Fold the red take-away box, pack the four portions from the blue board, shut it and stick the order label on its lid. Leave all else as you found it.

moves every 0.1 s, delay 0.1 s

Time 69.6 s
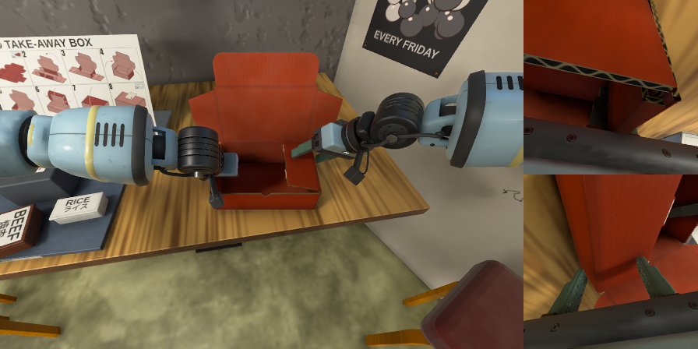C549 R528596345449578537414455477070e613527281 L472611345500586550400500499009e403539292 E500550

R497510499503509481493
R496511499505511477500
R499513498505512477495
R500514498505512480500
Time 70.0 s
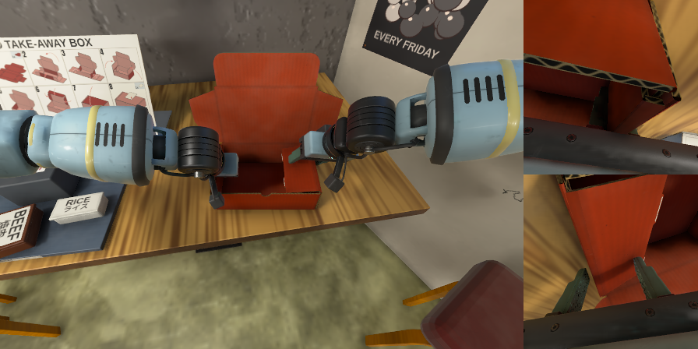C549 R527600345476585547403480487058e604520286 L472611345500586550400500500009e403539292 E500550

R502515498504510484491
R504516499502506490500
R504518499500502496488 L500506501
R506516500
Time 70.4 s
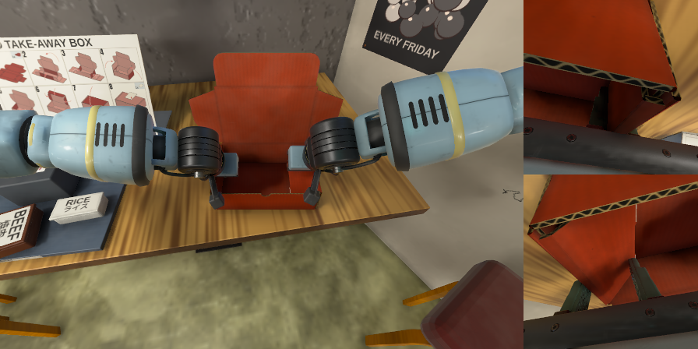C549 R529605344500584554400501499043e591519291 L472611345500586550400500499009e403539292 E500550

R505515499499500501490
R506512500
R504509500499499501490
R506504501
